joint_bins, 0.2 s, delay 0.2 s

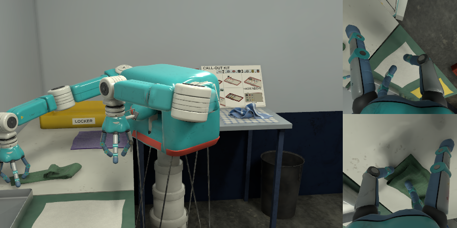R joints 81 17 -64 38 -100 89 41, 598 -121 16, -7 2 -100, -99 12 7, 37, tips 0 -25 123, 92 0 112, 0 25 123, -97 0 108. L joints 88 67 -67 129 -78 90 -129, 353 207 160, 0 0 -100, -87 50 0, 25, tips 0 19 123, 92 0 112, 0 -19 123, -96 0 108. Torso joints 379. Base. Camera 829 1154 573, -57 -78 -26, -81 59 0

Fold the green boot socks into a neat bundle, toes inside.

127 127 128 126 128 127 127 72 128 130 128 128 128 128 128 126 128 128 128 128 128 128 128 128 128 128 128 51 128 128 128 128 128 128 128 128 128 128 128 128 128 128 128 128
